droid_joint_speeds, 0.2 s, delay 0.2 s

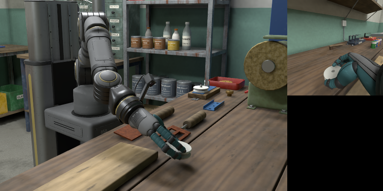R joints 35 43 1 77 89 27 -45, 652 -265 41, 62 47 -63, 66 -75 10, 45, tips 13 11 105, 18 65 105, 3 71 106. Torso joints 392. Base. Camera 1025 -797 312, -64 73 -25, 75 66 0

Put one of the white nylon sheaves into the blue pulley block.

[0.02, -0.48, 0.16, 0.71, 0.11, 0.28, -0.39, 0.63, 0.000, 0.000, 0.000, 0.000, 0.000, 0.000, 0.000, 0.000, 0.000, 0.000, 0.000, 0.000, 0.00]
